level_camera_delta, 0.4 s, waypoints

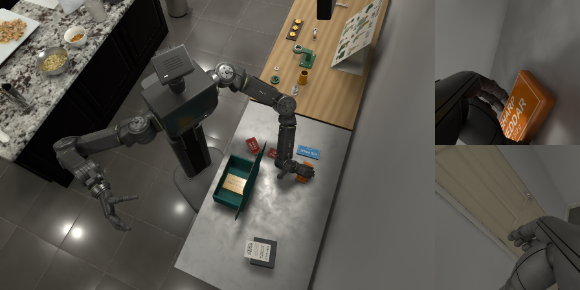R -357 925 216, 97 20 -16, -19 15 -97, 81, tips 13 -10 103, 18 89 104, 3 90 105, -11 90 102, -24 88 86. L 334 1533 556, 29 87 40, -84 4 54, 51, tips 13 -8 105, 18 -71 106, 3 -71 105, -10 -66 102, -23 -67 92. Base. Camera 1549, -8 90 43, 100 9 0

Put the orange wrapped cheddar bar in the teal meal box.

R500500500500500500500 L500452500500500500485t500489499i500507500m500505499r500501500l500500500
